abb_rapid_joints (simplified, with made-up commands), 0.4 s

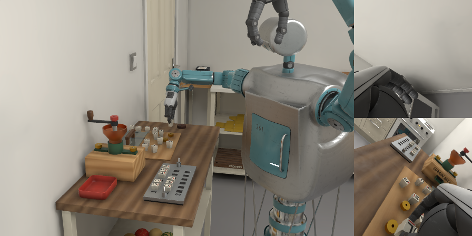R joints 116 124 -103 94 116 -81 -74, 237 -582 938, 1 0 -100, 73 69 0, 9, tips 15 30 124, 15 64 125, 6 44 68. L joints 147 40 -74 69 -90 115 -150, 451 300 1406, 0 0 -100, -100 0 0, 45, tips 15 -17 124, 21 -77 125, 4 -77 125. Torso joints 277. Base. Camera 985 899 1471, -45 -84 -30, -89 47 1
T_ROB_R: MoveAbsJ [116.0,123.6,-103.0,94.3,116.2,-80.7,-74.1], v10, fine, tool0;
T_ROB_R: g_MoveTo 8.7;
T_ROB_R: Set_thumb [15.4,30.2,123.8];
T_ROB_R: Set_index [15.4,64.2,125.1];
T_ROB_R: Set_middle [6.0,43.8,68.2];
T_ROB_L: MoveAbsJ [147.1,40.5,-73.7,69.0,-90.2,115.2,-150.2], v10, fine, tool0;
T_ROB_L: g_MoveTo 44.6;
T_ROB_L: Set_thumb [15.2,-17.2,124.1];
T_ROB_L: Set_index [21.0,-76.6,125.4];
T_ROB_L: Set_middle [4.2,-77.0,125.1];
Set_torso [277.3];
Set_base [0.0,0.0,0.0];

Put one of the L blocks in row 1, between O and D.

T_ROB_R: MoveAbsJ [118.3,108.9,-106.9,95.2,119.6,-82.0,-75.1], v300, fine, tool0;
T_ROB_R: g_MoveTo 0.0;
T_ROB_R: Set_thumb [16.2,41.2,120.9];
T_ROB_R: Set_index [17.4,53.2,122.3];
T_ROB_R: Set_middle [6.0,43.8,63.8];
T_ROB_L: MoveAbsJ [147.2,40.4,-73.7,68.9,-90.2,115.3,-150.3], v10, fine, tool0;
T_ROB_L: g_MoveTo 44.7;
T_ROB_L: Set_thumb [15.4,-17.1,124.1];
T_ROB_L: Set_index [21.0,-76.4,125.2];
T_ROB_L: Set_middle [4.2,-77.4,124.9];
Set_base [0.1,0.2,0.0];
